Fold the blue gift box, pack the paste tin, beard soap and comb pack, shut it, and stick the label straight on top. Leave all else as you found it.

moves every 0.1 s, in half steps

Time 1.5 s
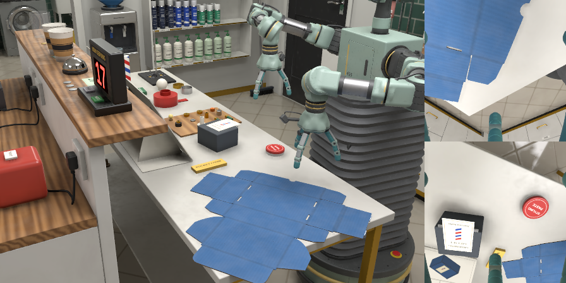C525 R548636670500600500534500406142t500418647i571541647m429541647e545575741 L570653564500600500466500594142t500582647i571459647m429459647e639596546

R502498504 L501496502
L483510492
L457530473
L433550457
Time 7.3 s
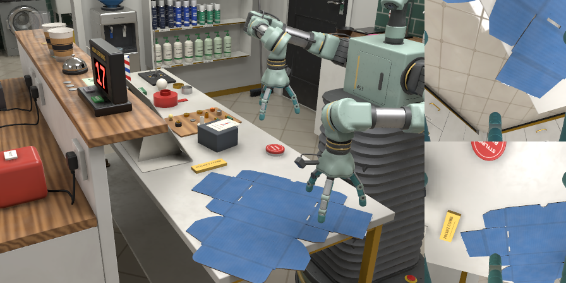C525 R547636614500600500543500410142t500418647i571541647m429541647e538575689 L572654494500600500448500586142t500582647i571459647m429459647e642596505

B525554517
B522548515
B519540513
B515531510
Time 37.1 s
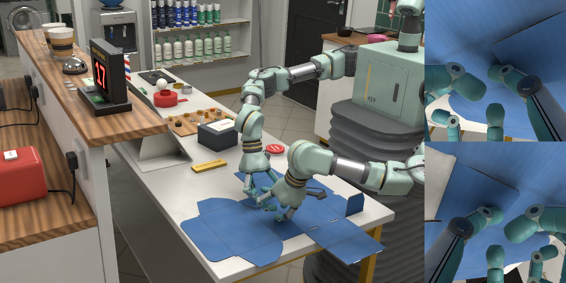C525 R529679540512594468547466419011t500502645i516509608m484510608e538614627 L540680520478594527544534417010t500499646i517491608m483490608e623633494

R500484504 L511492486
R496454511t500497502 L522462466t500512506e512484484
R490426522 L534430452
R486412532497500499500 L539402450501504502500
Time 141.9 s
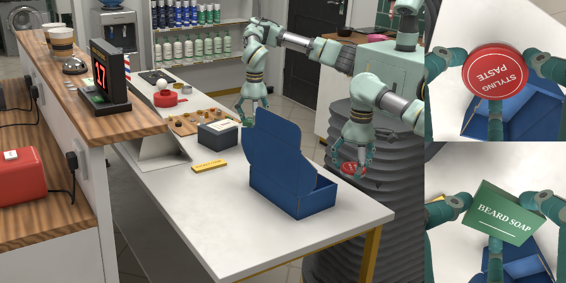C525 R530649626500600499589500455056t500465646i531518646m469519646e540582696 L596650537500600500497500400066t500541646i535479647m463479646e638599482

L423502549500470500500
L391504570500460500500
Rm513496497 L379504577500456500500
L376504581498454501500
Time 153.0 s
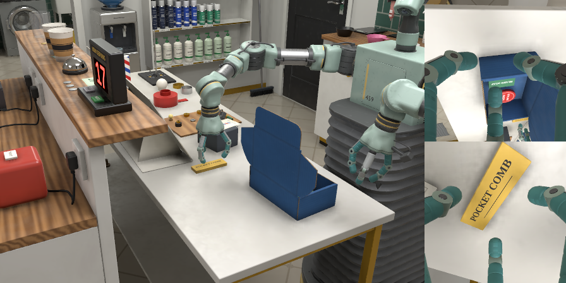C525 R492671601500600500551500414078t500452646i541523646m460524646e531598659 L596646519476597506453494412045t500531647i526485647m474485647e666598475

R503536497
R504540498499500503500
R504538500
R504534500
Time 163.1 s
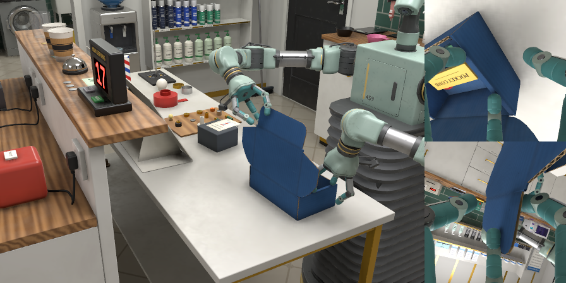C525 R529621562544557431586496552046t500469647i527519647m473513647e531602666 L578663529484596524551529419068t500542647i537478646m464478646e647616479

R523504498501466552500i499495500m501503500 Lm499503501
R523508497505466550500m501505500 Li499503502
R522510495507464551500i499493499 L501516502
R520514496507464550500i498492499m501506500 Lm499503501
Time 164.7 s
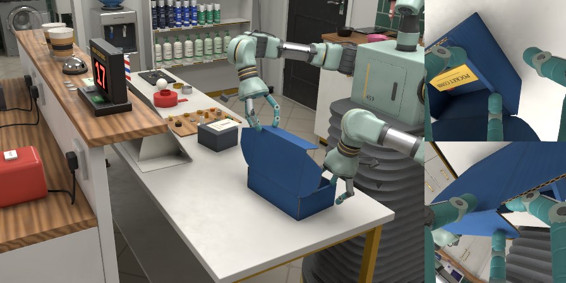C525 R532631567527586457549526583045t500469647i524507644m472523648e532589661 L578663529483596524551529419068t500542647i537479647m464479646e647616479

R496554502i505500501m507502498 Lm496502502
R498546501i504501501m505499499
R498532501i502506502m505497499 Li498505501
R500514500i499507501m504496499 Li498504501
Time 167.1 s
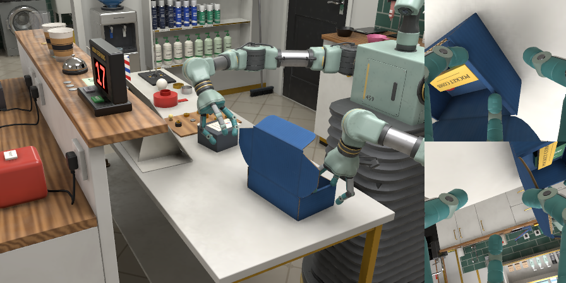C525 R503642574538572442579443480066t500459647i535520647m465521646e531601658 L578663529483596524550529419067t500542647i536480647m464479647e648616479

R515564465504514489500 Li501497501
R512536477
Ri500501500 Lm495503501
hold
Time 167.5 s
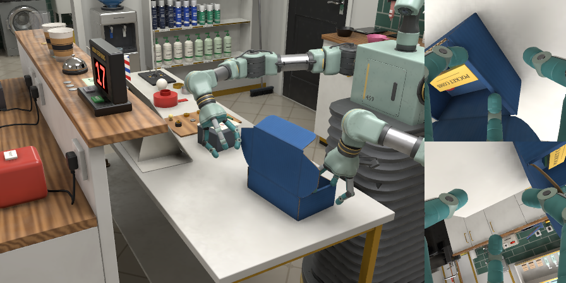C525 R504650570538572441575439474066t500459647i535520647m465521646e531606656 L578663528483596524550529419067t500542647i536480647m464478647e648616479

Li501497500m494503501
Ri500501500
Li501496500
Li501496501
R501498502
Ri501501500
hold
Lm494504502
Ri501501500
Li501495502
hold
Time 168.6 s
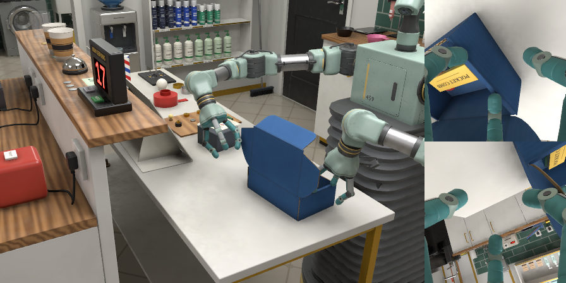C525 R505650570538572441575439474066t500459647i535520647m465521646e531606656 L578663529483596524550529418067t500542647i536480646m464478647e648616479

R509500509497498499500
R522500521494494496500
R535502530488492492500 Li502495501
R546502534482494488500
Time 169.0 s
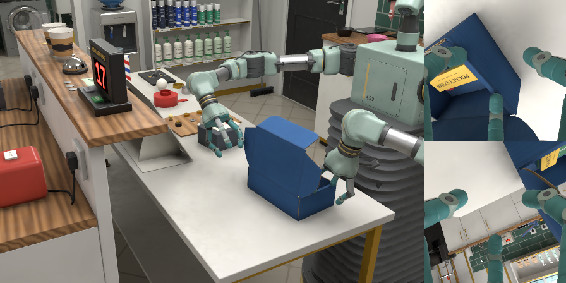C525 R508650572541568440575437479066t500459647i534520646m465521646e531607660 L578663528483596524550529419068t500542647i536479647m463480647e648616479

R549504533478496486500i502501500 Lm495503501
R554502529475498483500
R556498519474498481500i503502500 Lm496503501
R558496507471500480500 Lm496502501
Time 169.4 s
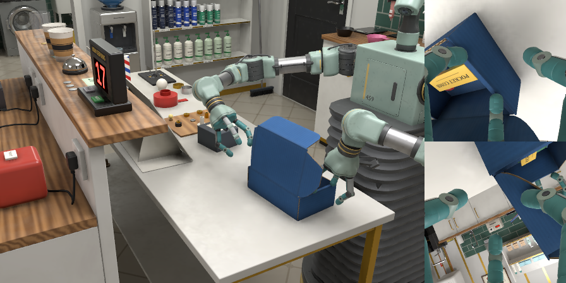C525 R517650576548556432568428489065t500459647i534519646m465521646e532614671 L578663528483596524550529419068t500542647i536479647m462480647e648616479

R554492494471500480500
R547486477471500480500i504503501 Lm497502501
R534482463475500483500i504504501
R522480451480500485500
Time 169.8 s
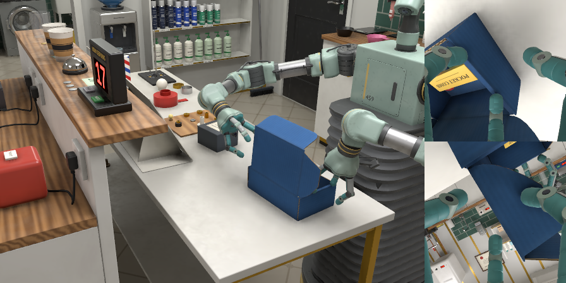C525 R524648572553539425560420501066t500459647i536519646m465521646e533621675 L578663528483596524550529419068t500542647i536479647m462480647e648616479

R520482447486500489500t500502500i497501500m502499500e498514461
R527488447t500507498i489496498m508495498 Lm498501501
R533492451t500514497i480491495m516490496
R533494457t500522493i472486489m526485490
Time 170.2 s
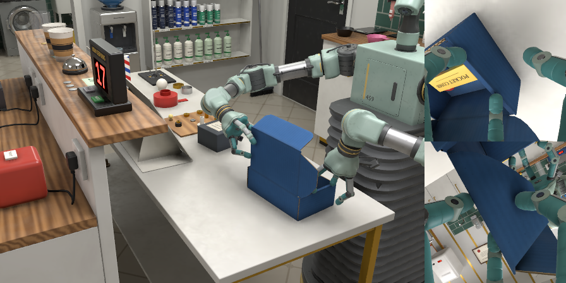C525 R528646564554534423557418504044t500469644i526514644m474514644e533623670 L578663528483596524550529419069t500542647i537478647m463480647e648616479

R530496465t500518494i476488490m523488491
R525498472t500506499i490496497m508497498 Lm498501501
R517498479t500505501i493498500m504499501
R512498484t500501502i500501503m498503504 Lm499501501
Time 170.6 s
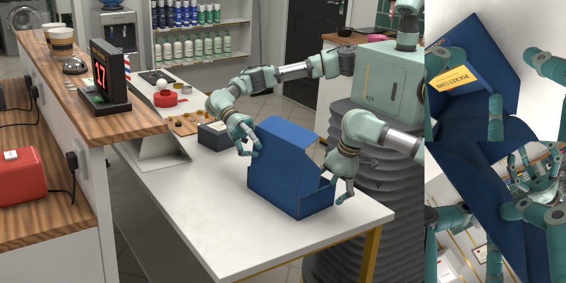C525 R531646560554534423557418504016t500480642i513506640m488506640e533624667 L578663528483596524550529419069t500542647i537478647m463479647e648616479

R508500488m499502503
R503500492t500500502i500501503m498502503
R500500496i500501502 Li501497500
R497498497t500499502i501501502m498502502
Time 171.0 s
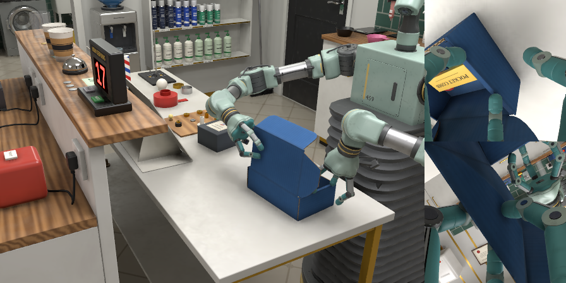C525 R531646558554534423557418504019t500480645i515508644m485508643e533624666 L578663528483596524550529419069t500542647i537478646m463479647e648616479

Rt500503499i497499499m502499499
R497498499t500505498i494497498m505498498 Li500498501m499501501
R497498499t500510496i488493494m511494494
R497498499t500513493i483490489m516491490
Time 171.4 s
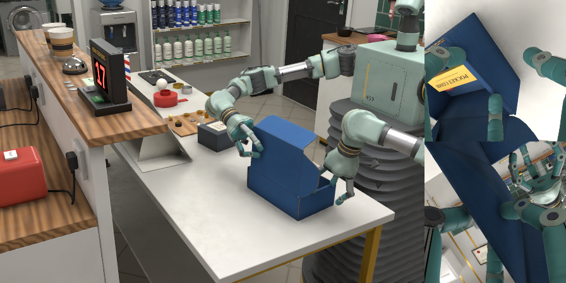C525 R531646558554534423557418504011t500485643i512507643m489505641e533624665 L578663528483596524550529419069t500542647i537478646m463479646e648616479

R497498499t500515492i480489486m518490488
R497498499t500516492i477487485m518492489 Li500499501m500501501
Ri477487484
hold
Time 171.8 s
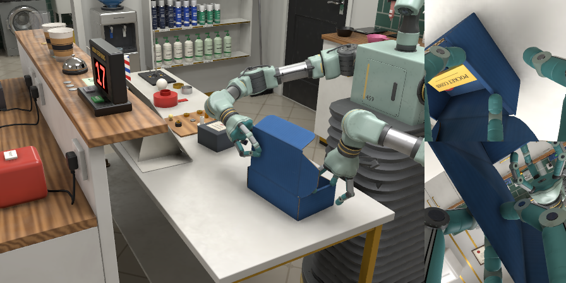C525 R530646557554534423557418504005t500489642i512507643m494499639e533624664 L578663528483596524551529419069t500542647i537478646m463479646e648616479

Rt500511494i480488487m512497493
R504498505t500502499i490494495m502502500 Li499500501
R503498507t500490503i505503502m488510506
R501498513t500486504i510506503m484513507
R494498522t500484504i513508503m481515507
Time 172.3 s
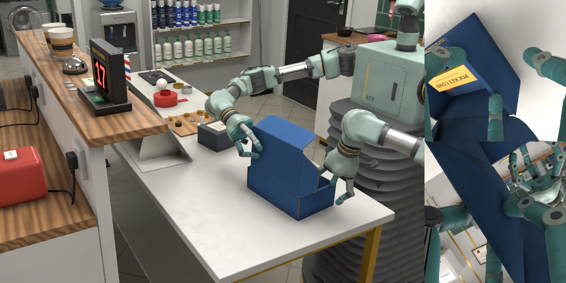C525 R531646558554534423557418504027t500477646i519511646m482509645e533624665 L578663528483596524551529419069t500542647i537478646m463479646e648616479

R483498536t500487502i512507502m489509503 Lm501501501
R472498550t500491501i511506501m493505501
R463500560t500497500i508504500
R458500569t500499500i506504500m497502500 Li499501501
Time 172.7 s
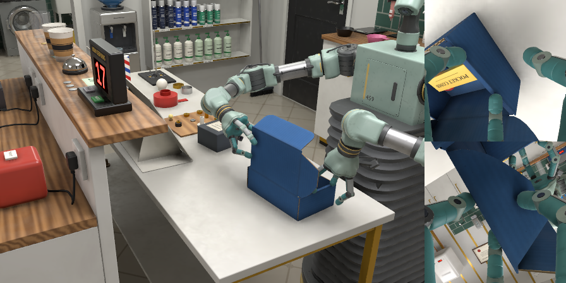C525 R526646566554534423557418504051t500467647i531518647m473515647e533623670 L578663528483596524551529419069t500542647i537478646m463479646e648616479

R457498571i502501500
R463498560i497499500
R478498538i496498500
Li498501501m502500501
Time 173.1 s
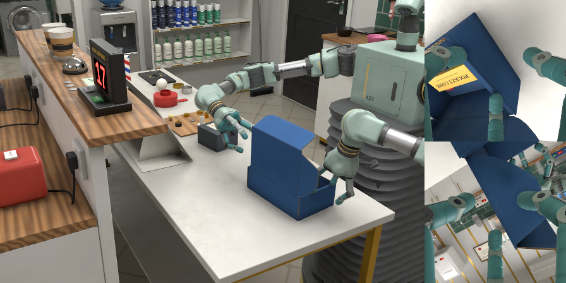C525 R521646575554534423557418504051t500467647i530517647m471517647e534622674 L578663528483596524551529419068t500542647i537479646m463480646e648616479

hold
hold
hold
R519502524527510508500t500492500i506503500m494504500 L517482479501500502500t500499500
R536506547554522513500t500491500i507504500m492504500 L533450451504504509500m503501501
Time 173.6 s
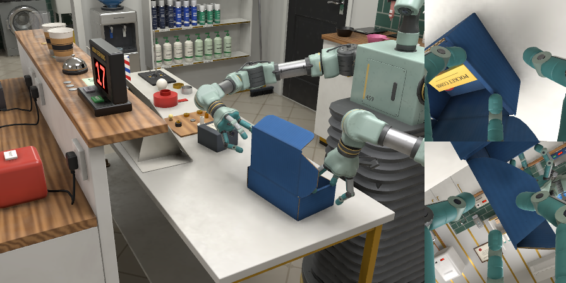C525 R521647576553537424558418501053t500465647i530517647m470517647e534621676 L578663528483596524551529419068t500542647i536478647m463479647e648616479

R552506564573532518500 L542430412511512519500i498502500
R562506571581534521500 L540424386515522528500i500501500m500500499
R567512567585534519500 L508438370517528534500i500500499
R563520553587536519500 L468452368516532537500
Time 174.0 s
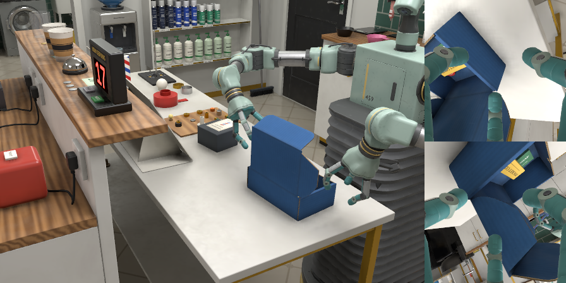C525 R529649587535572440563434458067t500458647i536521647m464520647e534605688 L583653512474591533538541417065t500541647i535480647m465480647e665612475

R558536523587536519500 L427462379516534537500
R550548489581534519500 L397464401516534537500
R539556470559524515500 L376466441517534538500
R526556465 L365472481516532537500
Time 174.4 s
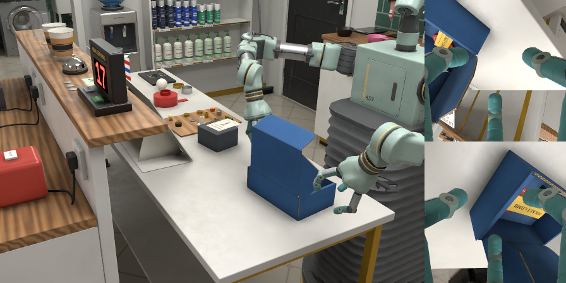C525 R537657588519594472557467425068t500458647i536521647m464521647e532593674 L568647495465581548513555417066t500541647i535480646m464479646e658612476

R516550476 L373500523513526529500
R509540490 L390530553507516521500
R504526498500502500500 L429536551503508512500
L464524531
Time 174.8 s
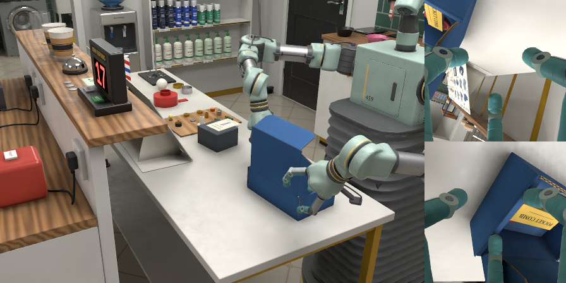C525 R539663585516596477555472422068t500458647i536521646m464521647e531594668 L550649500461572557496560420066t500541647i535480646m464479646e642616481

L488510512
hold
hold
hold
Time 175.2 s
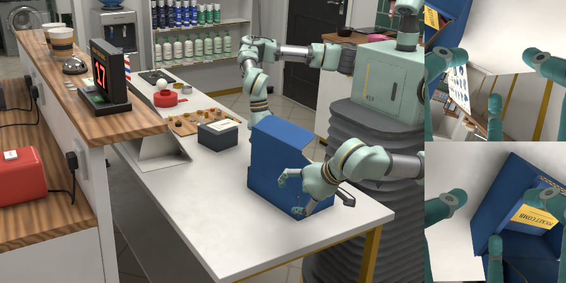C525 R539663585516596476555471421068t500458647i537521646m464521646e531594668 L548650502460572557495560420066t500541647i535480646m464479646e640617482

Ri500500501 L516498506
R505514502 L533498511
L547498517506500504500
R505514502 L552500523513500510500
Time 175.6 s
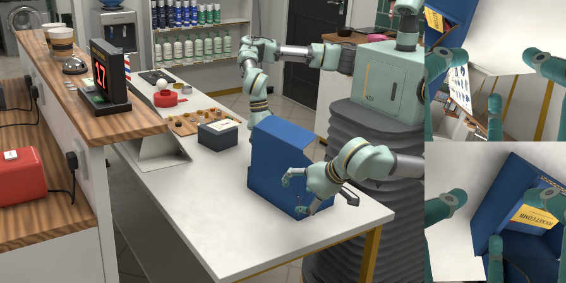C525 R539663585517596476555471422068t500458647i537521646m464521646e531595669 L552650503460571557495560421065t500541647i535480646m464479646e645618480

L550500528519500513500i501500500
Rm498499500 L546500534522500514500
L542498541524500516500i502499501
Rm499498501 L535496546524500516500i502498501
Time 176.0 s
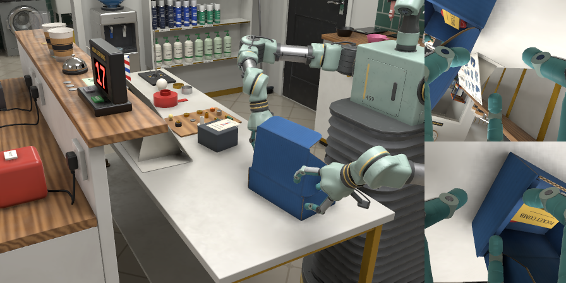C525 R539663585517596477555471421068t500458647i536520646m463522646e531595668 L559650508454561564490568428065t500541647i534481646m464479646e655624479

Ri500501502 L526494550525500517500i502497501
L514492553526500519500i502497500
L498490551528500518500i502497500
Ri501501502 L483486547525500517500
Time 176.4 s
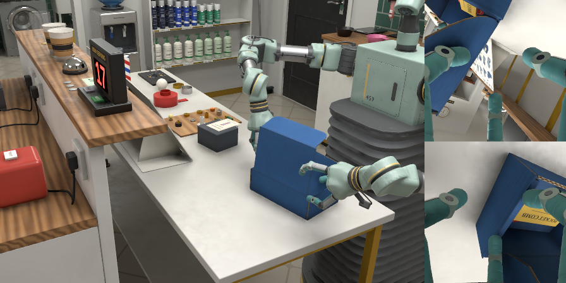C525 R539663585517596477555471421068t500458647i535521646m463521647e531595668 L562649515449547572482576438065t500541647i534482646m464479646e662631480

L468484542522500514500i503495501
Ri502501503 L460486539516500512500t500498500i500498501m502501501
Rm501501499 L460488544t500496499i494502499m504503499
Ri503500503 L463490551t500491498i488507497m511506498
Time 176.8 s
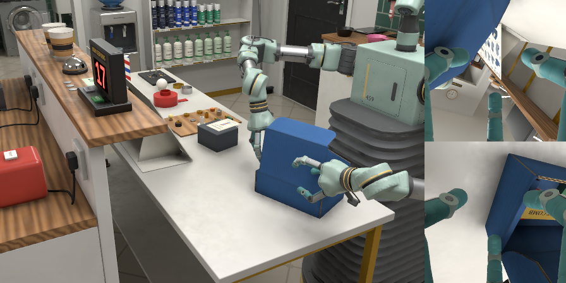C525 R539663585518596477554471421068t500458647i535522646m463520647e531595668 L557647522447535577476581446062t500539647i533481647m466480647e658636482

L470492550t500484495i480512493m519511493
Ri504499502 L474496546t500484495i482511493m519511493
L479498536t500485496i484509494m516509494
L482498528t500506504i510494506m492495506
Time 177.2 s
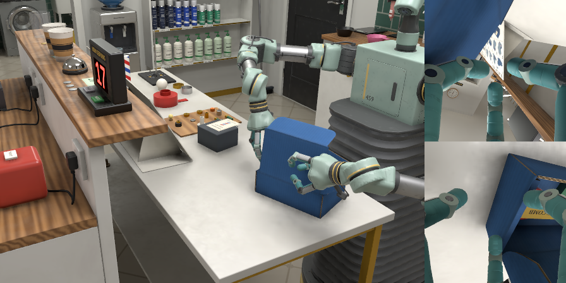C525 R539663585518596477554471421067t500458647i535522647m464521646e531595668 L552646528446535577476581447022t500523642i514492640m484491640e653638484

Ri505498502 L487498519i517490508m487493507
L490498513t500508504i513492507m491495506
Ri505498502 L494498507t500500501i506496502
L495498504t500496500i498501500m503501500
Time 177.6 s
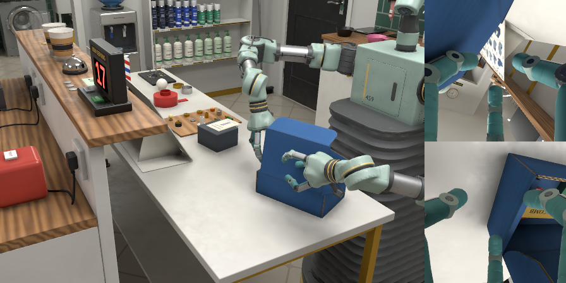C525 R539663585518596477554471421068t500458647i535522647m464521646e531595668 L550646531446535577476581447042t500529647i526485647m476486647e651638484

Ri505498502 L496498502t500497499i494503498m504502498
Ri506497502 L496498500t500492497i486508495m511506495
Lt500485494i479512489m519511490
L497496499t500484494i480512489m519511490
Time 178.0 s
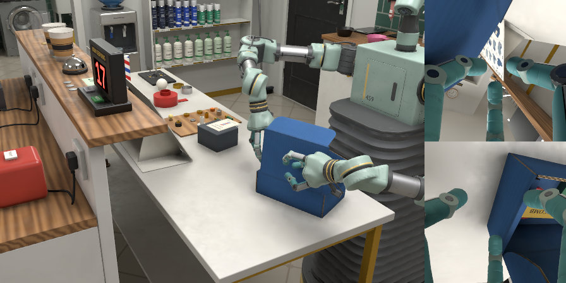C525 R539663585518596477554471421068t500458647i535522647m464521646e531595668 L549646531446535577476581447017t500519643i513493642m487492642e650638485

L497496499t500484492i481511488m519511488
Lt500490496i488506494m512507494
Ri507497501 L497498499t500496499i493502498m508503498
L497498499t500507506i510492508m491493508
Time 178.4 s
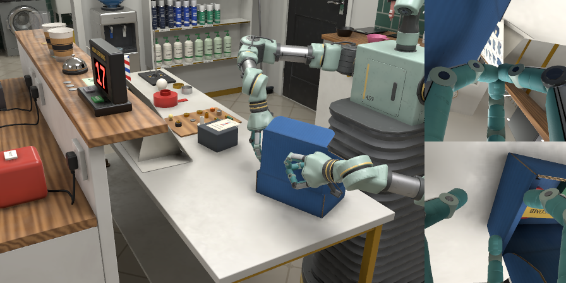C525 R539663585518596477554471421068t500458647i535522647m464521646e531595668 L549646531446535577476581447000t500510641i505499639m494498639e650638485

Li507494506m493495506
Ri507496502 Lt500504502i505496504m495496504
L503498503t500502500i503498501m497498501
L506498504t500502500i504498501m496497501
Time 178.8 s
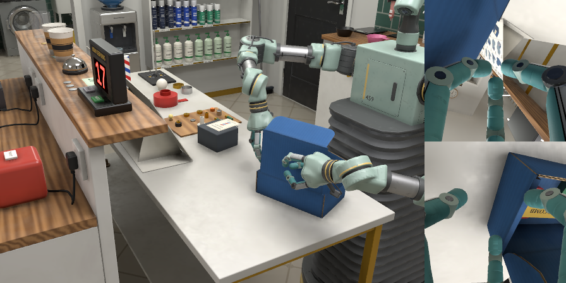C525 R539663585518596477554471421068t500458647i536522646m464521646e531595668 L548646531446535577476581447013t500516645i512493645m488493645e650638485

L511498500t500510502i510494502m490494502
Ri507496502 L515498494t500506502i506496502m494496502
L522498481t500509501i510494501m491495501
Ri507495502 L532498468t500503500i506496500m496498500
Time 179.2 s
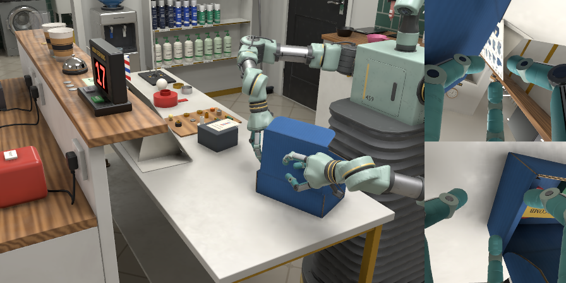C525 R539663585518596477554471421068t500458647i536522646m464521646e531595668 L550646529446535577476581447031t500524647i520489647m480488647e652638484

L541498454t500507500i511494500m494496500
L547498442t500503500i507496500m497498500
L551498436t500506500i507496500m495497500
Ri506499502 L549498437i502499500
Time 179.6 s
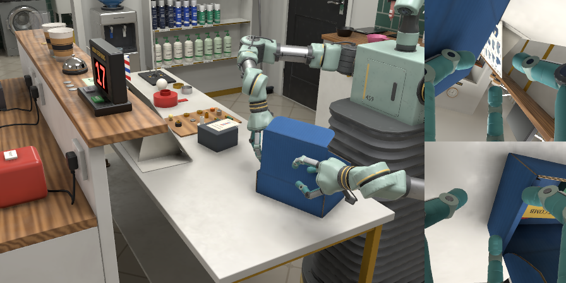C525 R539663585518596477554471421068t500458647i537518646m464521646e531595668 L557646521446535577476581446047t500530647i529483647m474485647e659636482

L535496456i499500500
Ri506500502 L520496476
Ri506501502
L502498499502500499500
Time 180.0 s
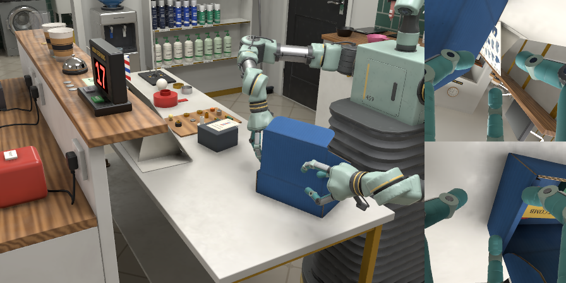C525 R539663585518596477554471421068t500458647i537518646m464521646e531595668 L562646515446535577476581447050t500533647i529483646m472484647e663634481

Ri505502502
hold
R505504498502490504500i505502502 L509498496492494492500t500508500i507496500m493496500
R507492490500474504500i505503503 L523500488478482479500
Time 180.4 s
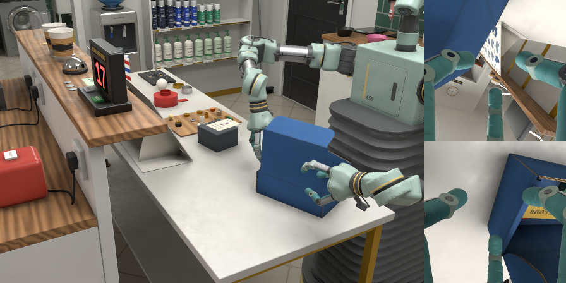C525 R539664585518596477555471422068t500458647i537519646m464521646e531595668 L562646515446535576477581447053t500535647i530483647m470483647e663634481

R508488483500462504500 L536498478464472468500
R511494480499456503500 L545498474457466462500
R510506483499462503500i502502500 L554498469457466462500
R507518490498476501500i500501499 L567498468464470468500
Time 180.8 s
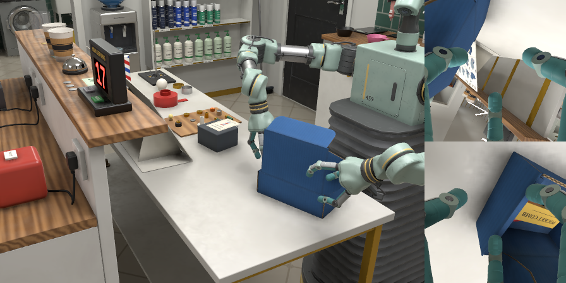C525 R540663582521596482571472435071t500458647i541521649m464521646e531593663 L568648510444560557502570429066t500541647i535479647m465480647e671624477

R504524498i499501499 L562498473474478476500
R503524501500496500500i498501500 L545498482485486485500
Ri497500501
R503520501i496499501
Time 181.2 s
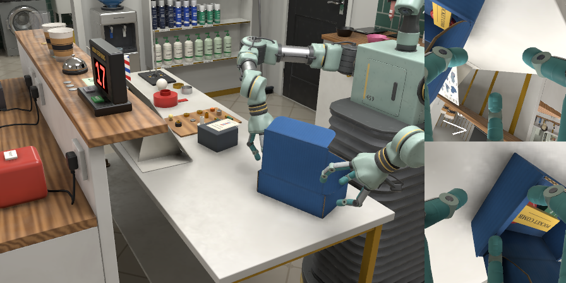C525 R540663582523596482574471439071t500458647i541523647m463521646e531594661 L576648506446572544517561422066t500541647i535479647m465480647e677618476

Ri495499501
Ri494499501m500499502
Ri493498501 L502498504501502502500
Ri492498501 L513500514506502508500
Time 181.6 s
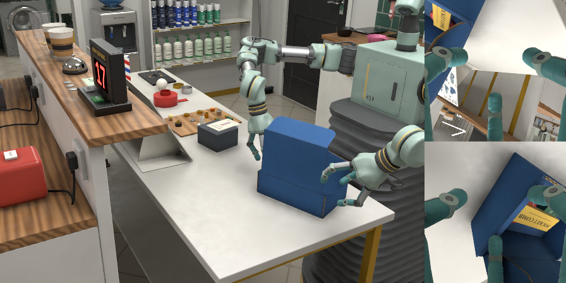C525 R540663582523596482574470440071t500458647i541523647m464521646e531594661 L576648506446572544517560422066t500541647i535479647m465480647e677618476

Ri491497501 L524502529514504516500
Ri490497500 L529502542519504522500
Ri489497500 L527502551521502523500
Ri489497500 L516502556522502525500
